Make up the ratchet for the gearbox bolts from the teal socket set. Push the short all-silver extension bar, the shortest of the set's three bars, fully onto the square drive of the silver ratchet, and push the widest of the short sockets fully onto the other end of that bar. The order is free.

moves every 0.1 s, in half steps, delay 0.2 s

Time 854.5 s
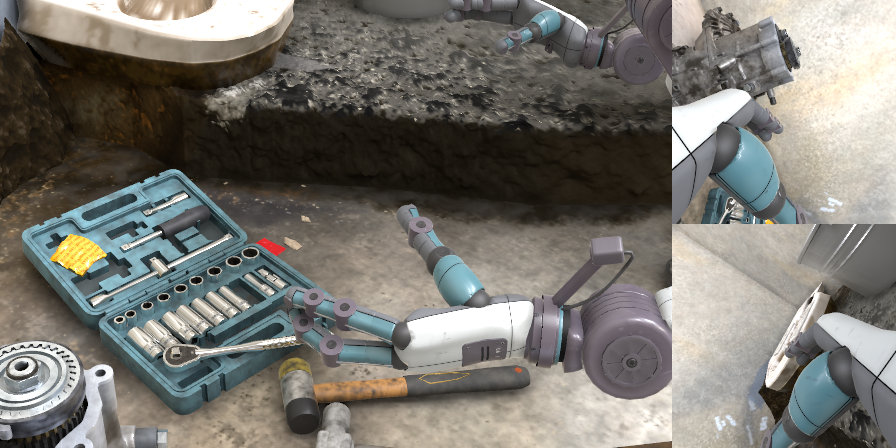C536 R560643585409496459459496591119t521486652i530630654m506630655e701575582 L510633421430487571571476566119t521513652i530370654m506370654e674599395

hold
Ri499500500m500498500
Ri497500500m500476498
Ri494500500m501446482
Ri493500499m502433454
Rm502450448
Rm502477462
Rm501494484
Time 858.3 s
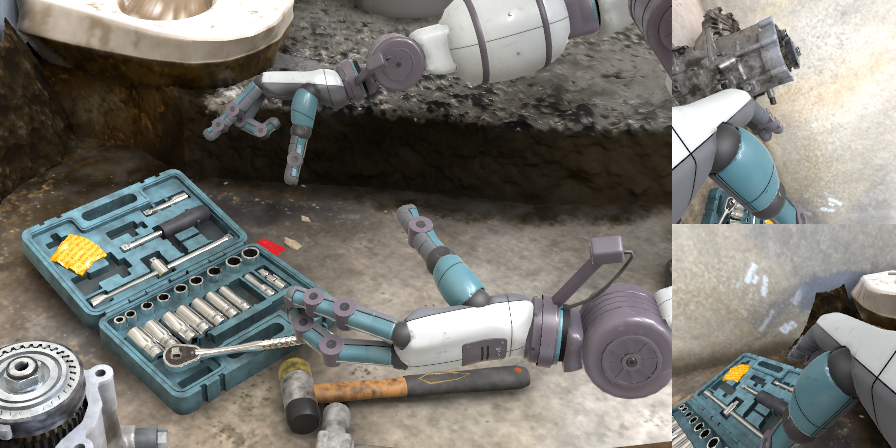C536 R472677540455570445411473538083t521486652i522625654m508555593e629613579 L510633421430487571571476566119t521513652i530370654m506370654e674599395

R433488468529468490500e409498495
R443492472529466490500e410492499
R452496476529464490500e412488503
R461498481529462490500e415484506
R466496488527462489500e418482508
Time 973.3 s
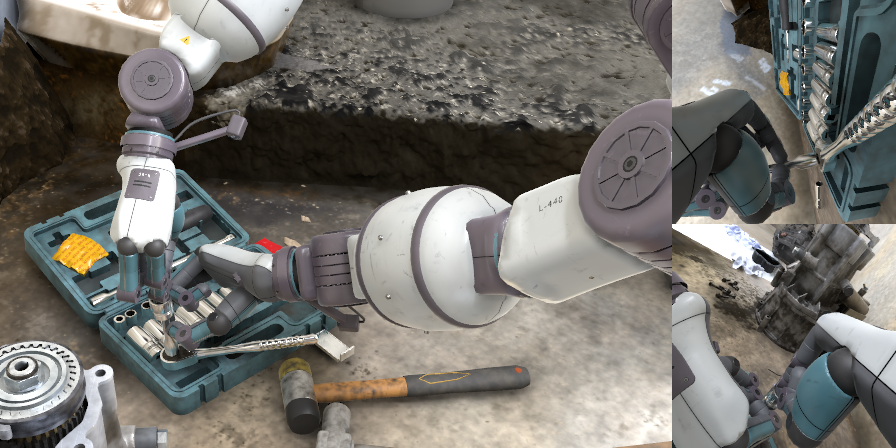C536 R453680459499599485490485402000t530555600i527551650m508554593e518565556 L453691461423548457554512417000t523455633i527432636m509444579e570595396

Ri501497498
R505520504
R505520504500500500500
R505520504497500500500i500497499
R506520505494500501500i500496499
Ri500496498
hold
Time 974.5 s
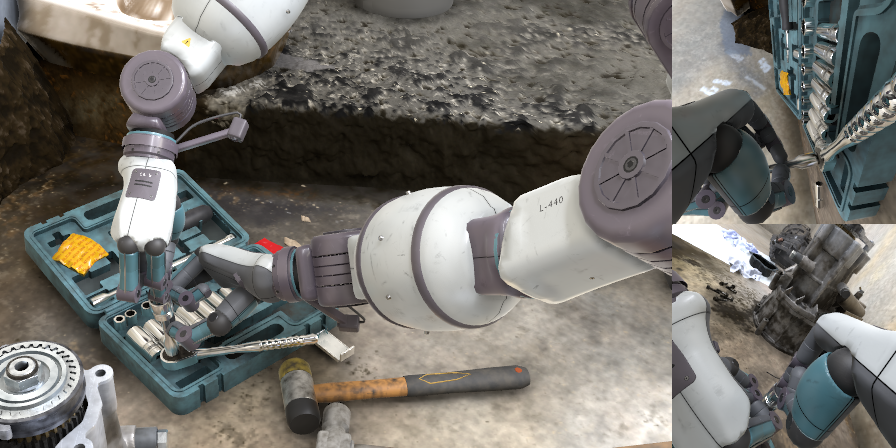C536 R453680458498598482489482402000t530555600i528550649m508554593e520567556 L453691460423548457554512417000t524455633i527432636m509444579e570595396

R505526504
R505528504
R506528505
hold
hold
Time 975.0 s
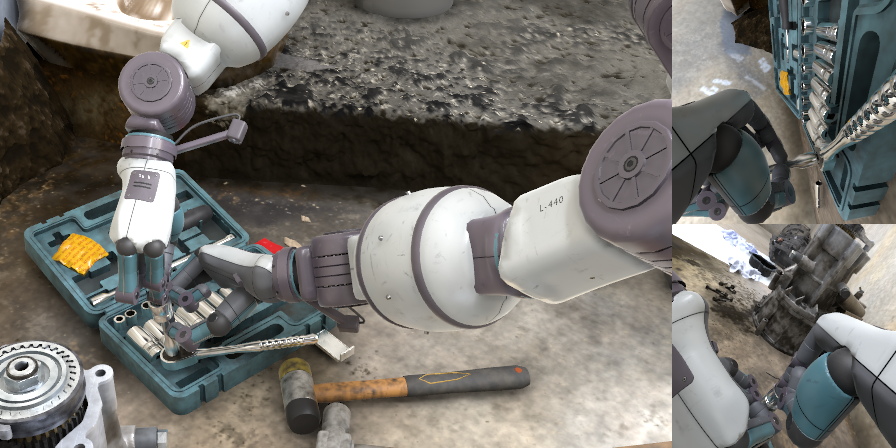C536 R453681458498598482489482402000t530555600i528550649m508554593e520567555 L453692460423548457554512417000t524455633i527432636m509444579e570595396

R506530505
R506532505i501497499
R508534506
R506536508
R508538506i500499500
Ri499501500
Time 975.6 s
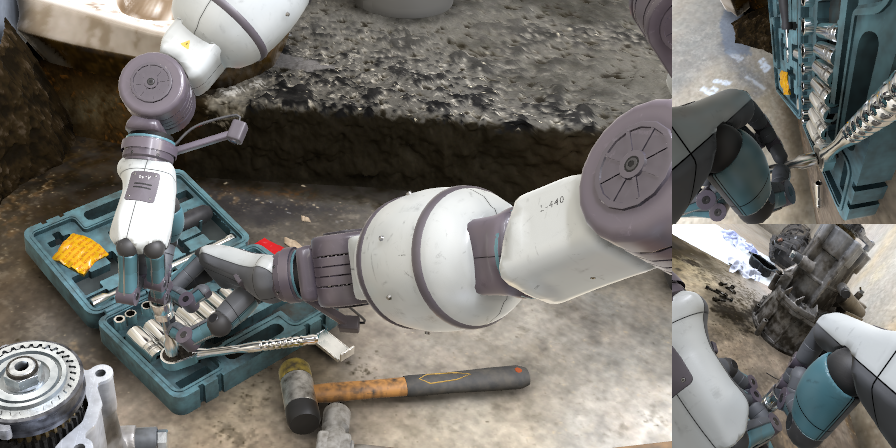C536 R453681458498598482489482402000t530554600i528547648m508554593e520568555 L453692460423548457554512417000t524455633i527432636m509444579e570595396

Lt502491496
hold
Ri499502501
R505536509
R505530509
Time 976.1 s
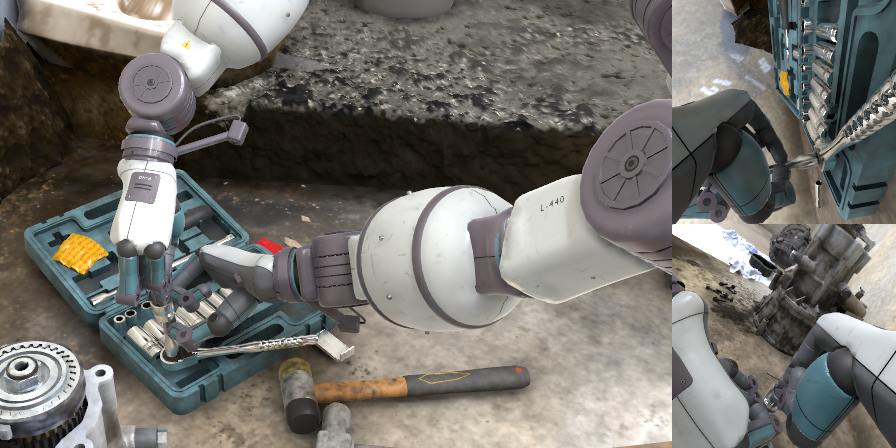C536 R453681457499598482489482402000t530554600i528547648m508554593e520568555 L453691460423548457554512417000t524455634i527432636m509444579e570595396

R505524509i499502501
R505518509i499502501
R504512508
R505506507
R503500505
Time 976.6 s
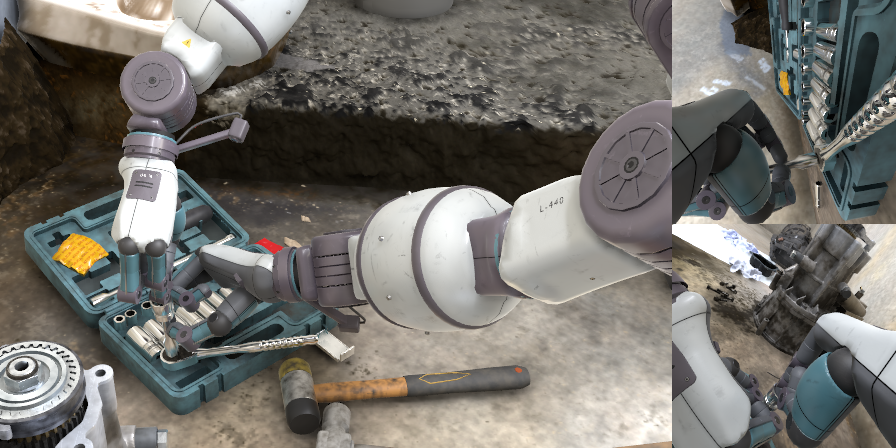C536 R453680458499598482489482402000t530555600i528550649m508554593e520567556 L453691460423548457554512417000t524455634i527432636m509444579e570595396

R502496504i500498499
R500490503i500496498
R502484501i501495498
R500480500i501494497
R500478500i501493497
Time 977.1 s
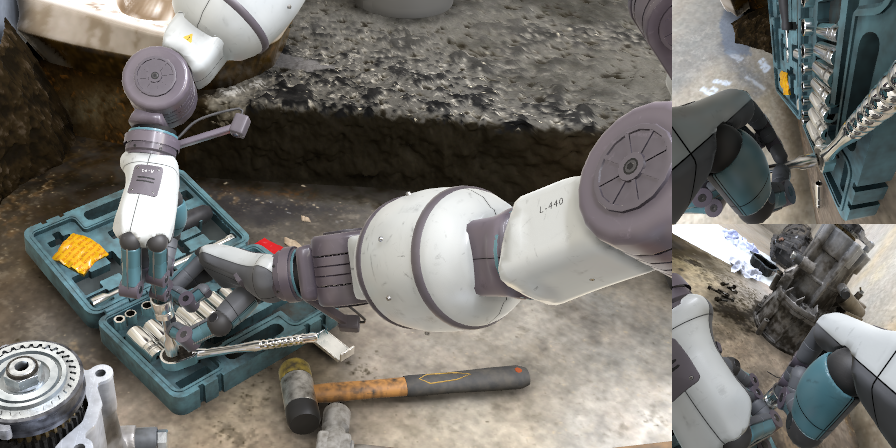C536 R453679459498598482489482402000t530555600i527554651m508554593e519566559 L453692460423548457554512417000t524455634i527432636m509444579e570595396

R500474500
R499466502i499500501
R502458501i498507503
R501450514496504502500i499507503
R502446533492508501500i499505502
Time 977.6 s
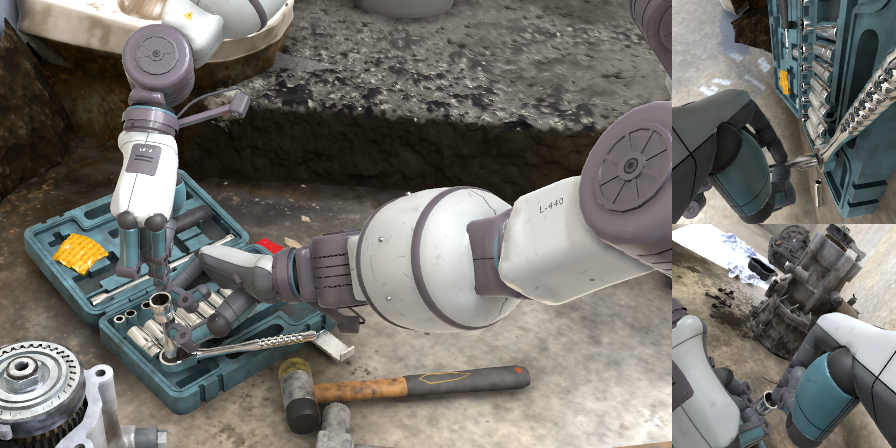C536 R453672460498598483489482402000t530554600i527553651m508554593e516560563 L453692460423548457554512417000t524455633i527432636m509444579e570595396

R504464558487514503500
R507484573483520505500 L499502502
R510498583482522503500 Lt503490495i502509494
R507498583481522505500i500499500
R507498583481522505500
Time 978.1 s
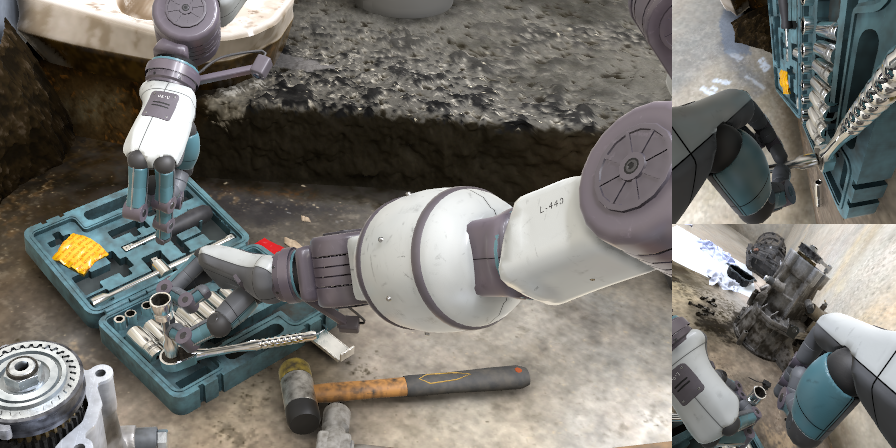C536 R454662472492596474478473406000t530555600i526560654m508554593e519555583 L453692460424548457554512417000t524455633i527432636m509444579e570595396

R508498582481522505500 L500502500
R508498576483520505500
R508500566486516504500
R505500551489514504500
R504502537492510504500
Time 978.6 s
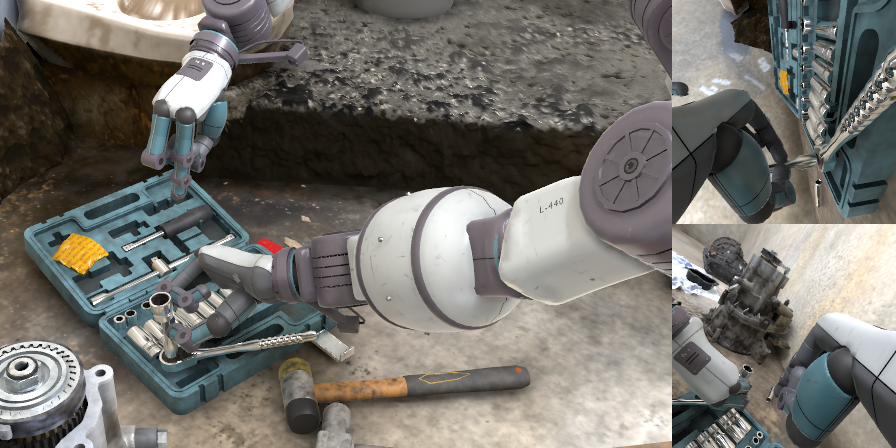C536 R456660493482591462463458418000t530555600i526560654m508554593e540566606 L453692460423548457554512417000t524455633i527432636m509444579e570595396

R500502518
R499502507497502500500
R499502502
hold
hold
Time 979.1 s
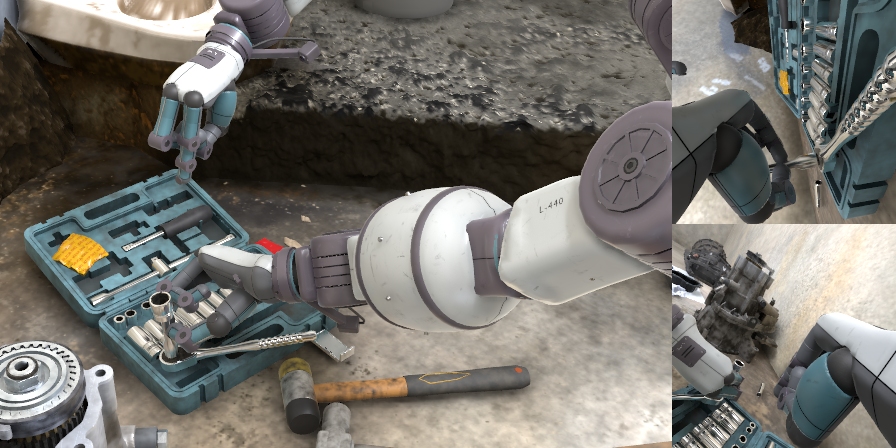C536 R457659499478588458458453422000t530555600i526560654m508554593e550572611 L453692460423548457554512417000t524455633i527432636m509444579e570595396

L500500500
L500498500
R500500500 L500496500
L500494500
Lt502493497i501507497
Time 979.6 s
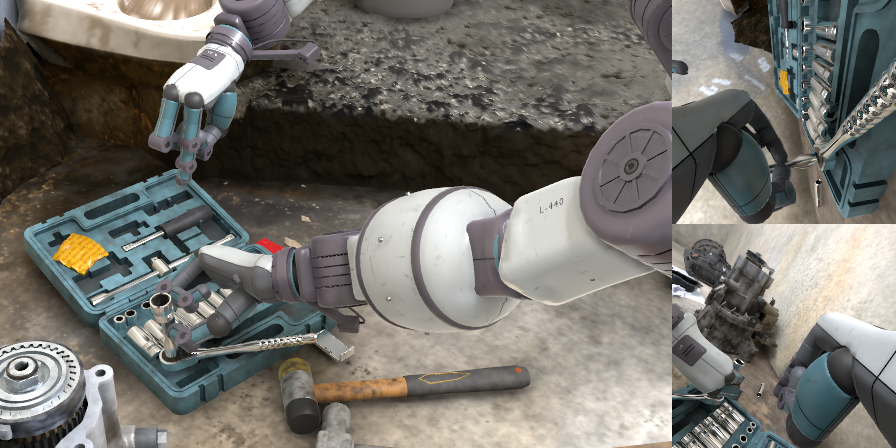C536 R457660499478588458458453422000t530555600i526560654m508554593e550572611 L453691460424548457554512417000t524455633i528432636m509444579e570595396

Lt502494497i501506497
Lt502495498i501505498
Lt501494497i501505497
hold
L499502502t501495498i501504498
L499504502t501494497i501505497
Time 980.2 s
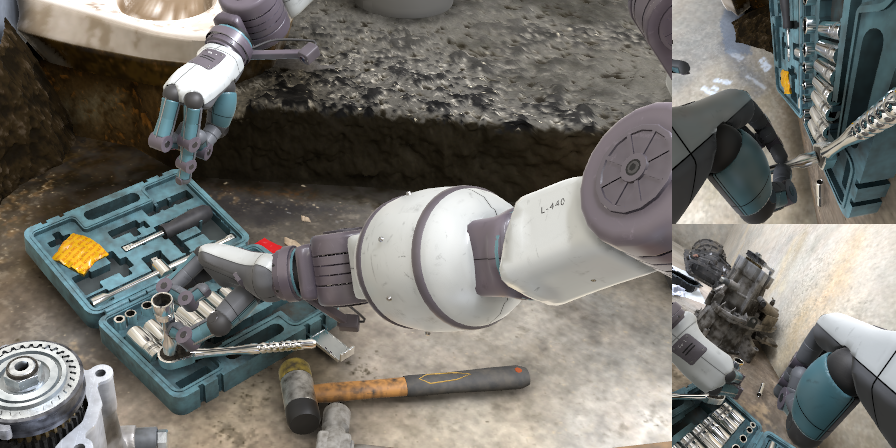C536 R457660499478588458459453422000t530555600i526560654m508554593e550572611 L453691460423548457554512417000t525455634i527432636m509444579e570595395

L500504500t501495498i501504498
hold
hold
L502502501t501496498
Lt500499499i500501499
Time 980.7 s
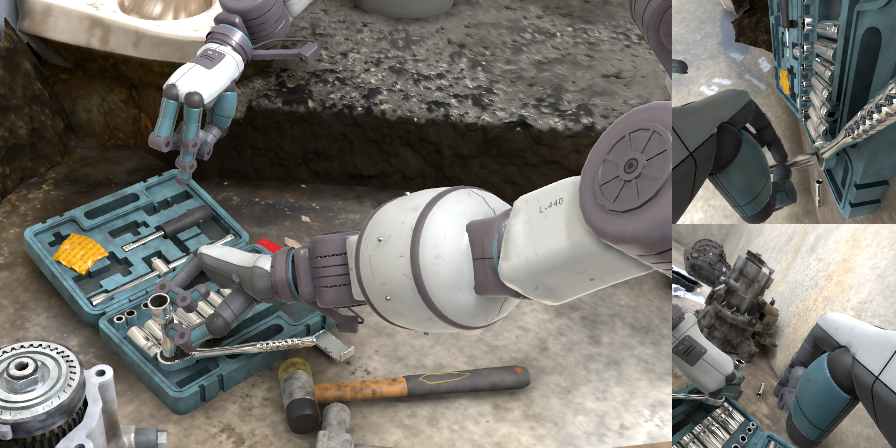C536 R457660499478588458459453422000t530555600i526560654m508554593e550572611 L452691460423548457554512417000t525455634i528432636m509444579e570595396

Lt500501500i500500499
Li500499500
Lt500502500i500499500
Lt500502500i500498500
L500500500t500504500i499497500
Lt500504500i499494500m500501506
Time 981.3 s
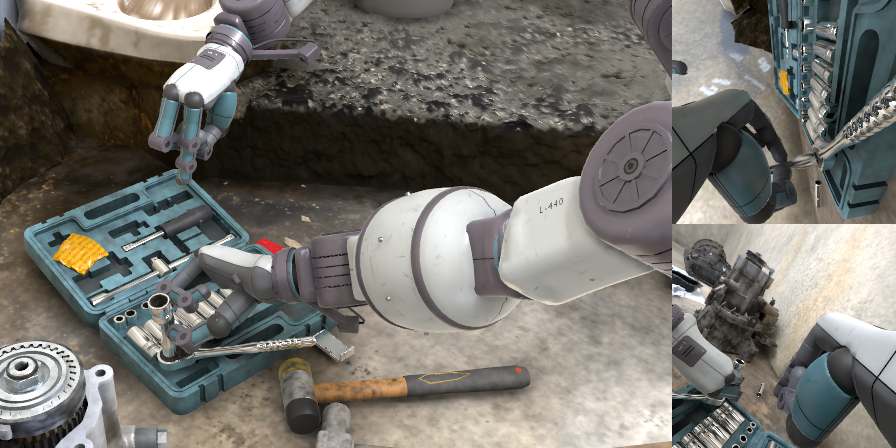C536 R457660499478588458459453422000t530555600i526560654m508554593e550572611 L453692460424548457554512417000t525456634i528431636m509444579e570595396

Lt499502500m500500507
Lt499500500m500500507
Lm500500507
Lm500501506
Li500500499m500501506
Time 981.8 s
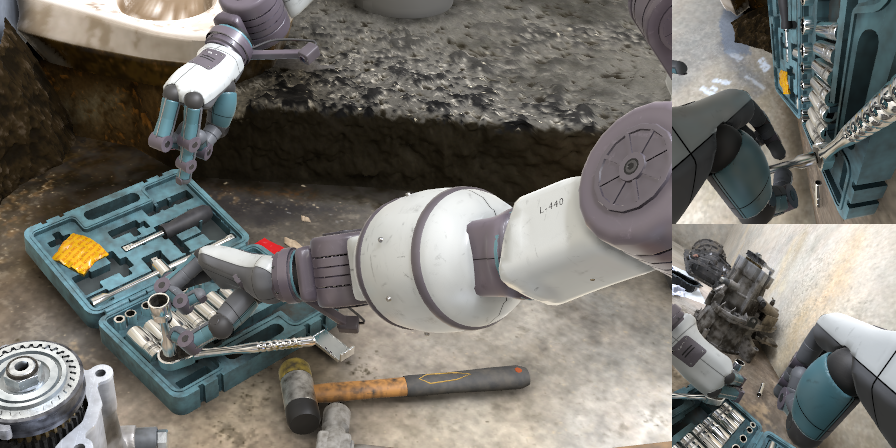C536 R457660499478588458459453422000t530555600i526560654m508554593e550572611 L453692460423548457554512417005t524460634i527425636m509445585e570595396

hold
hold
hold
L501500498
L503500500m500499501
L504500501
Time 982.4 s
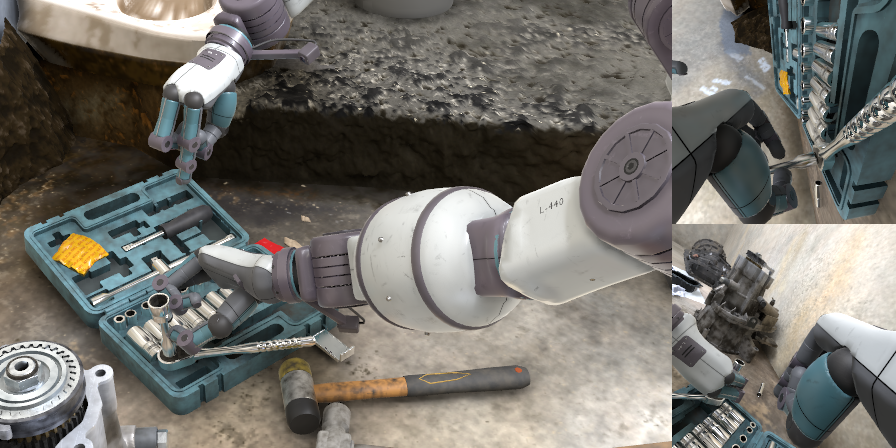C536 R457660499478588458459453422000t530555600i526560654m508554593e550572611 L453692460423548457554512417004t524459634i527424635m509446593e570595396

L506500502
hold
L504502501
hold
hold
